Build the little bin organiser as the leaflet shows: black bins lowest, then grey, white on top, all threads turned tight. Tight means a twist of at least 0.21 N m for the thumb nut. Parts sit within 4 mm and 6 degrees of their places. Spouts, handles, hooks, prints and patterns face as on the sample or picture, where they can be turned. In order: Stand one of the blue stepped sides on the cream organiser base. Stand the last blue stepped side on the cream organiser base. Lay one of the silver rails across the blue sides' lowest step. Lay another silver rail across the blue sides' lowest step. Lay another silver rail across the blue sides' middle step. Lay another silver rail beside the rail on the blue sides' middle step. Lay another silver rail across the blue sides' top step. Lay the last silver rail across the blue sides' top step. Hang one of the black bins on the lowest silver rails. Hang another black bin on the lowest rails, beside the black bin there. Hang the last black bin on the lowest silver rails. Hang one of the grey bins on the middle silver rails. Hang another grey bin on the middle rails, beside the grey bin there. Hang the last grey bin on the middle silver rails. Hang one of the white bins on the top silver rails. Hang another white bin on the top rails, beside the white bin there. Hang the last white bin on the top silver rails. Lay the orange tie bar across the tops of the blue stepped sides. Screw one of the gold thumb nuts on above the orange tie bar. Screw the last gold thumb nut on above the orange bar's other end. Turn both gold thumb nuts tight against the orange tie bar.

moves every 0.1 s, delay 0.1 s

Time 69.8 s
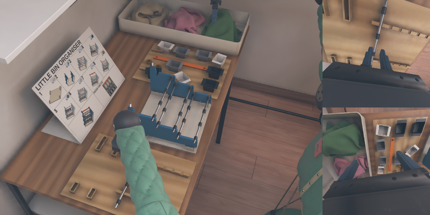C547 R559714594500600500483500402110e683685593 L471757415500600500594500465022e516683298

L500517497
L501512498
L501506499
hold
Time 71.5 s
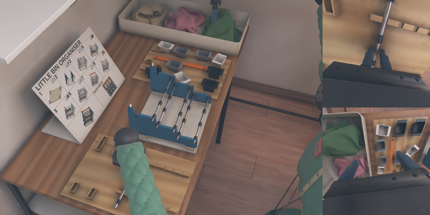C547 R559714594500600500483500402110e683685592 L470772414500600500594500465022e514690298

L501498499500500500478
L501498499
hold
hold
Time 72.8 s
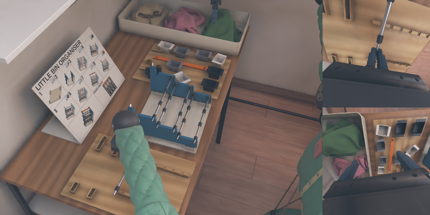C547 R559714594500600500483500402110e683685592 L471748419500600500594500465007e516678301

L506454526500499500500e497482530
L508457533e496482536
L508461537e496483540
L509466542e495486545
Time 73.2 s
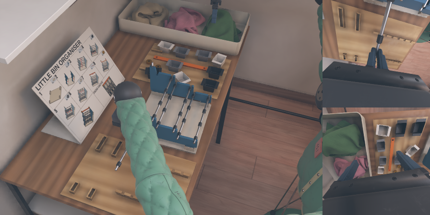C547 R559714594500600500483500402110e683685592 L473731432500600500594500466007e516669312

L510471545500499500500e496488547
L511477548
L511481550
L511486551
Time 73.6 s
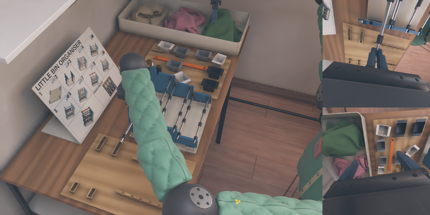C547 R559714594500600500483500402110e683685592 L477721452501600499594499466007e515664331

L512491552501499500500e499498557
L512497552
L511501551500499501500
L511509550500499501500
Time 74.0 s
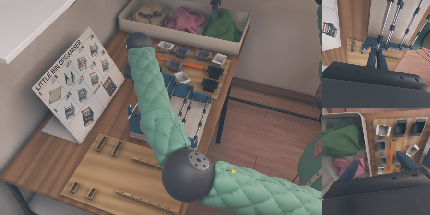C547 R559714594500600500483500402110e683685592 L481720475501600499595499468007e515663352

L511516547
L509524539501499500500
L506527528
L504526516
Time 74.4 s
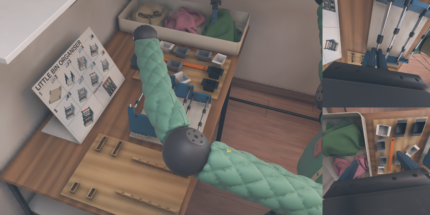C547 R559714594500600500483500402110e683685592 L485729492501600500595499469007e515669368

L503521505e498513515
L502516500
L501512499
L501506499
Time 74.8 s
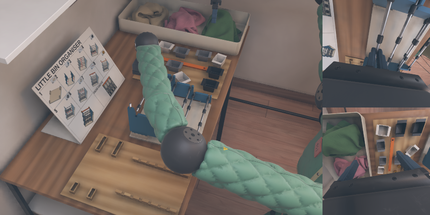C547 R559714594500600500483500402110e683685592 L485737494500600500595500469007e514672370

hold
L501498499
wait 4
L501498498
hold
hold
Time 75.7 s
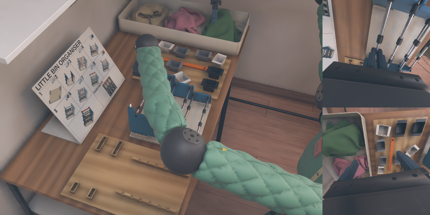C547 R559714594500600500483500402110e683685592 L485738494500600500595500469007e514672370

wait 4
L498502499
L496506500
L496509500
L498509500
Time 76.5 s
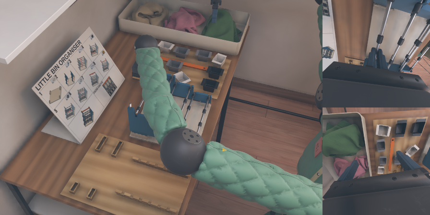C547 R559714594500600500483500402110e683685592 L484740494501600500595499469007e514674370

L500508499500500501500
L501507498500500501515
hold
hold
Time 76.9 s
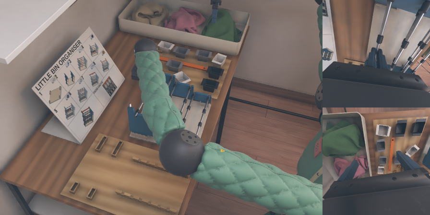C547 R559714594500600500483500402110e683685592 L484744494500600500595500469015e513675370

hold
L501499499
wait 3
L501488499
L500477497500499500500
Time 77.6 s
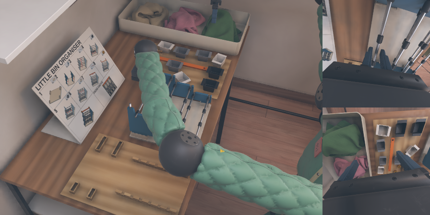C547 R559714594500600500483500402110e683685592 L484744494500600500595500469022e513675370

L497467486500496500500
L493464474501492500500
L488466461501488500500
L485472453500485500500e501486469
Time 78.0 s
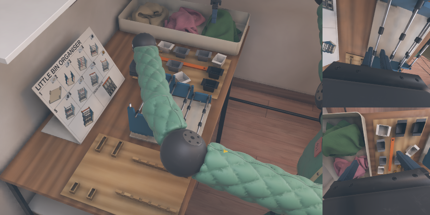C547 R559714594500600500483500402110e683685592 L481731487500600500597500476022e514668361

L484478449500483500500e501487466
L484481449500483500500e501490465
L484484449500483500500e501494466
L483486447499483500500e502495465
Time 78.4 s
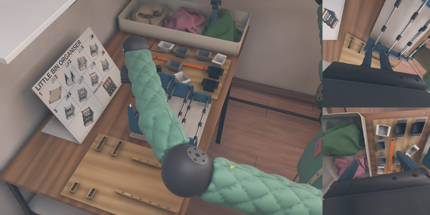C547 R559714594500600500483500402110e683685592 L475723467500600501600500500022e515662343

L484488447500483500500e502497466
L484489447500482500500e503497466
L483491446500482500500e504499467
L484492448500483499500e505499469
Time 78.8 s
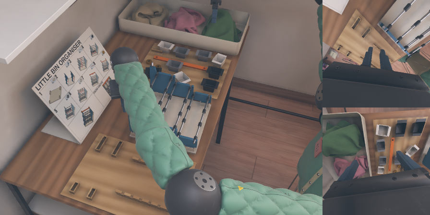C547 R559714594500600500483500402110e683685592 L467718445499600500597501526022e518659325

L483495447500483499500
L483496448499483500500
L483498446499483500500
L485501449500483500500
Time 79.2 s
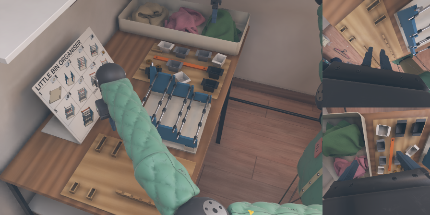C547 R559714594500600500483500402110e683685592 L460717423500600500587500549022e522659309

L486505454500485500500e505505476
L489507464500488500500
L493509476499492500500
L497509487499496500500
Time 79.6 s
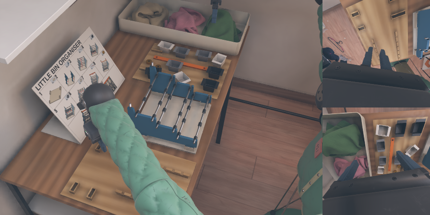C547 R559714594500600500483500402110e683685593 L455720406500600500576500565022e524660299

L499506494
hold
hold
hold
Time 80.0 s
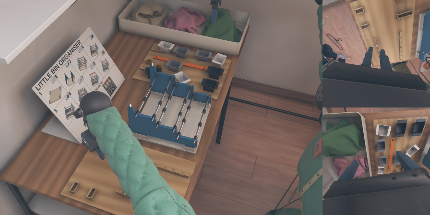C547 R559714594500600500483500402110e683685593 L454722404500600499574500567022e524661298

B500500505
B501500519
B502500537
B502500550
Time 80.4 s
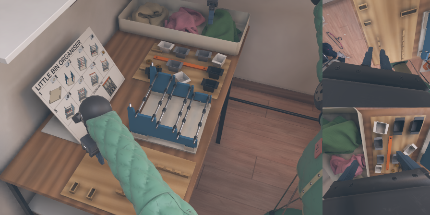C547 R548714588500600500488500401110e672685593 L454722392500600499571501571022e530661290

B502500554
B502500549
B501500535
L502498502500500501500 B500500516
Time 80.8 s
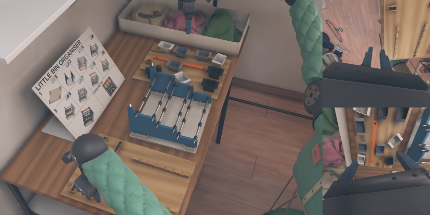C547 R523714570501600500501500400110e646685592 L456722363500600500561500580022e545661273

hold
L502498500
hold
hold
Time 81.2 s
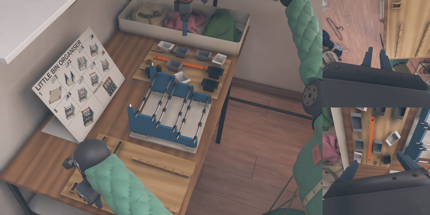C547 R522714570500600500502500400110e644685592 L457722363500600499560501580022e546661272

hold
hold
hold
R508501493500502500500e502488497
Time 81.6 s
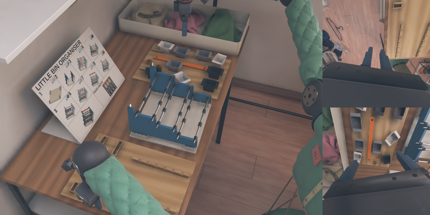C547 R522714569500600500502500400110e644685592 L456722362500600500560501580022e546661272

R514505485500504500500e510480495
R522513476500506500500e516484496
R527524470500508500460e518494498
R529532469500509500460e517494497 L501499499
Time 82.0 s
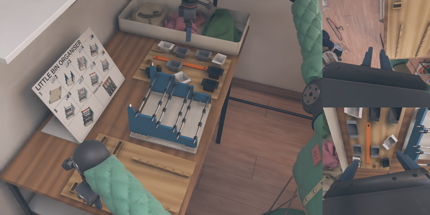C547 R530720561500600500494500400110e652679590 L457722362500600500560501580022e546661272

R529537468500510500460
R529538468500510500477
R528537469500509500500
R527537469500509500500
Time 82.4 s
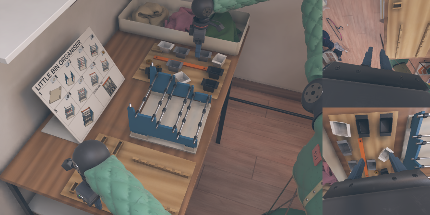C547 R542737548500600500480500402068e662673588 L456722362500600500560501580022e546661272

R527538469500509500500
R524537473500508501500
R521535477499506501500
R516529483499504500500
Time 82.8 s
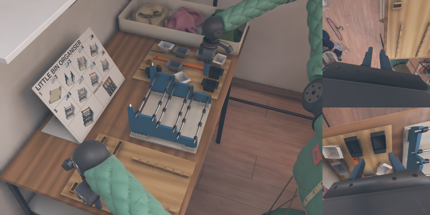C547 R551753537500600500469500405068e665670586 L456722362500600500560501580022e546661272

R510523489500503500500
R505517495
R502512498
R501506499
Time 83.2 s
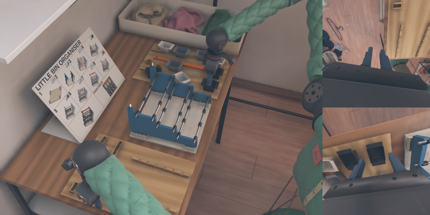C547 R554761535500600500466500406068e664670586 L456722362500600499560501580022e546661272

hold
hold
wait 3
R501497499
hold
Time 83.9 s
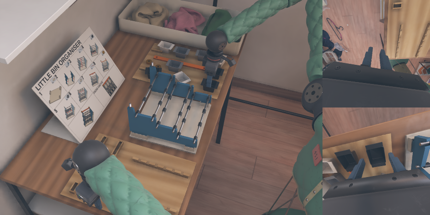C547 R554762534500600500466500406068e664671587 L456722362500600499560501580022e546661272

R501497499
hold
R501498499
R501499499
R501507499500501500500
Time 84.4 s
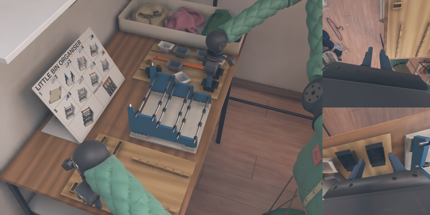C547 R554762534500600500466500406068e664671587 L456722362500600499560501580022e546661272

R501516499500502499500
R500519499
R500516499
R501508499
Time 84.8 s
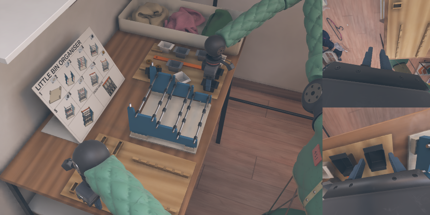C547 R553769534501600500465500406068e660673588 L456722362500600499560501580022e546661272

hold
hold
R501498499500500501479
hold
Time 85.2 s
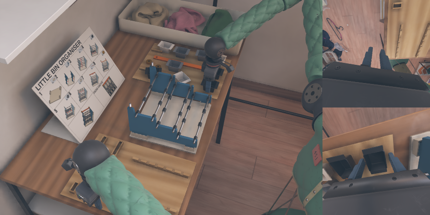C547 R554770534500600500465500406062e660673588 L456722362500600500560501580022e546661272

R501499500500500500500
hold
hold
hold
R501488499
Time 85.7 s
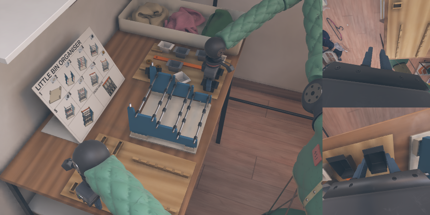C547 R554770534500600500465500406051e661673588 L456722362500600500560501580022e546661272

R500476497
R497464487
R493459476
R488462465500499500500
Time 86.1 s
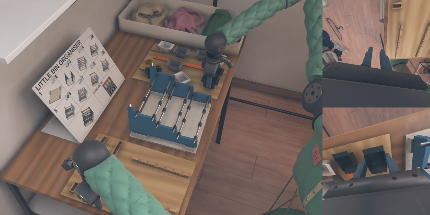C547 R553760531500600500465500406051e660673588 L456722362500600499560501580022e546661272

R485469459
R488481466
R493490478
R496494485e471546508
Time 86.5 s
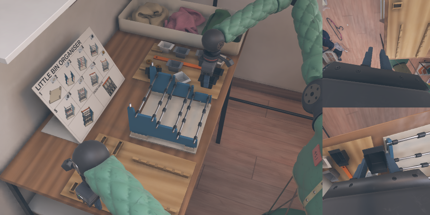C547 R547749517500600500465500406051e647689593 L456722363500600499560501580022e546661272

R498494487e474550508
R499495489e472560506
R498496490e469578504
R497496489e462584501
